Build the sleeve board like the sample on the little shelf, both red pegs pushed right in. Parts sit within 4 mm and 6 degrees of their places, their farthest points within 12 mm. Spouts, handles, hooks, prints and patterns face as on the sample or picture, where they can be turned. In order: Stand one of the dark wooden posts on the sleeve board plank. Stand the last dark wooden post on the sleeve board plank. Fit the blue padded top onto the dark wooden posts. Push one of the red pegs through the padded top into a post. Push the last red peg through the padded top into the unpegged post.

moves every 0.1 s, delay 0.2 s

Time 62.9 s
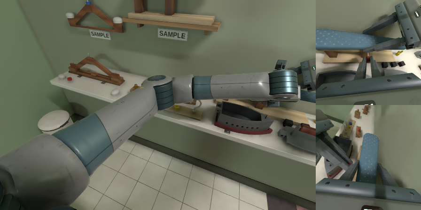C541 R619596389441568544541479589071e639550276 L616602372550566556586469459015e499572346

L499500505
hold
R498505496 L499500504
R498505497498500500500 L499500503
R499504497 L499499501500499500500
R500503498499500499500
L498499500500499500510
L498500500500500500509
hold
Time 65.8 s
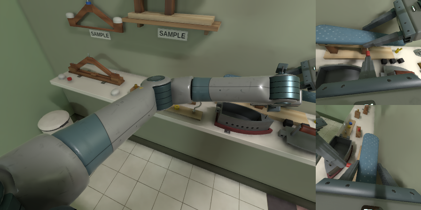C541 R619596389441568544541479589071e639551276 L614603367550567556586469460000e498573347

L506499518
R496506494 L506498518502499499500
R495507493496498500500 L505498521
R495508492 L504498523
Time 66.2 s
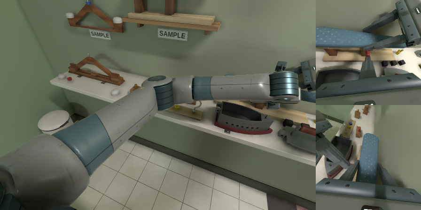C541 R619596389441568543541479589071e639551276 L616603370550567555586469460000e499573346

hold
R495508492 L502499511
hold
hold
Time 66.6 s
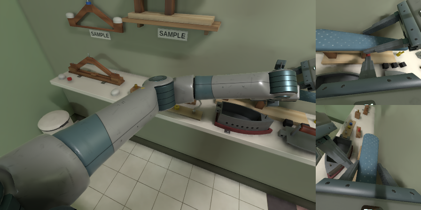C541 R619595389441568543541479589071e639551276 L617603374550567555586469460000e500572346

hold
R496507494496499499500 L500498508
R497506495497499499500 L499498506501499499500
R499505497498500499500 L498499502e499498501
R500504499499500499500 L496499497
L492499486501500500500
L487499475499500500500
L480497471495497498500
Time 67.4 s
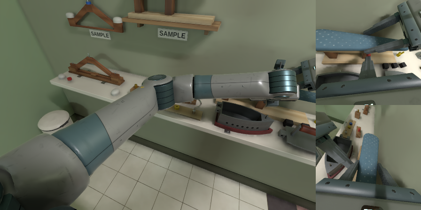C541 R619595388441568543541480589071e639550276 L616603373550566556586469460000e499572346

L474495475489493496500
L468493481484490495500
L464492485481489494528
L460491490480488494500e474508511
